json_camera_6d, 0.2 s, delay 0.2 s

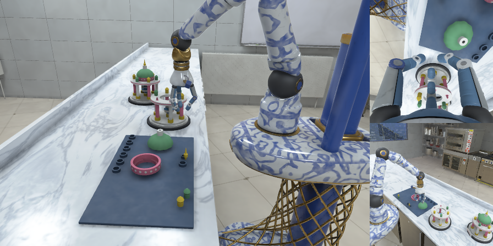R -12 -66 990, 1 90 43, -97 -10 23, 29, tips 0 -23 147, 20 12 147, -20 11 146. Base. Camera 509, 2 -91 -41
{"arm": {"position": [-0.012, -0.066, 0.990], "rotation": [-0.249, 0.414, -0.876, -0.969, -0.101, 0.227], "gripper": 0.029, "thumb": [0.000, -0.023, 0.147], "index": [0.020, 0.012, 0.147], "middle": [-0.020, 0.011, 0.146]}, "base": [0.000, 0.000, 0.000]}

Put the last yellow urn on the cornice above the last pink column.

{"arm": {"position": [-0.012, -0.007, 0.907], "rotation": [-0.202, 0.408, -0.890, -0.979, -0.084, 0.184], "gripper": 0.030, "thumb": [0.000, -0.023, 0.147], "index": [0.020, 0.012, 0.147], "middle": [-0.020, 0.011, 0.146]}, "base": [0.000, 0.000, 0.000]}
